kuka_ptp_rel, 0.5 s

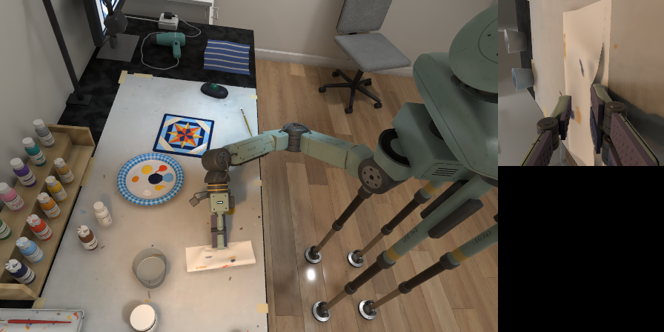R joints 59 63 -80 105 -69 74 32, 680 145 28, -12 81 -57, 8 -57 -82, 20. Torso joints 577. Camera 727 544 907, -12 -62 -78, -99 2 14

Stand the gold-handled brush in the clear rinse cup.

PTP_REL {A1 -0.58, A2 10.85, A3 1.69, A4 7.25, A5 -7.45, A6 0.82, A7 10.65}
GRIP(26.2)
